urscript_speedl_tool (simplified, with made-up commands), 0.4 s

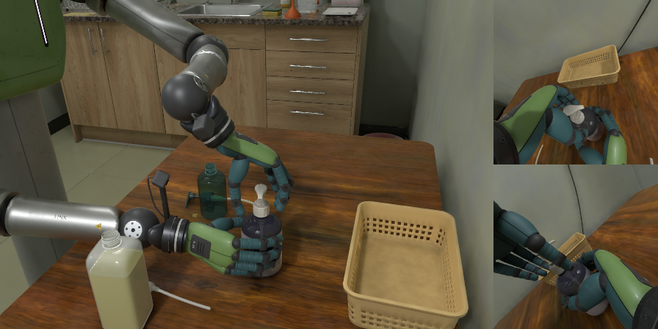R 14 466 625, 84 21 50, 51 0 -86, 61, tips 18 7 124, 22 82 126, 5 83 125, -12 85 121, -27 82 109. L 8 405 621, 4 99 -15, -98 1 -18, 53, tips 15 -13 125, 21 -80 126, 4 -80 126, -13 -86 121, -27 -86 110. Camera 1293, -2 46 89, 100 4 0

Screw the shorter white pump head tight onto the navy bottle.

right: speedl(in_tool([0.000, 0.000, 0.000, 0.00, 0.00, 0.00]), a=5)
right: rq_move(133)
right: set_thumb([0.000, 0.000, 0.000])
right: set_index([0.000, 0.000, 0.000])
right: set_middle([0.000, 0.000, 0.000])
right: set_ring([0.000, 0.000, 0.000])
right: set_little([0.000, 0.000, 0.000])
left: speedl(in_tool([0.001, -0.005, -0.002, 0.09, -0.27, -1.26]), a=5)
left: rq_move(115)
left: set_thumb([0.000, 0.000, 0.000])
left: set_index([0.000, 0.000, 0.000])
left: set_middle([0.000, 0.000, 0.000])
left: set_ring([0.000, 0.009, 0.000])
left: set_little([-0.001, 0.009, 0.001])
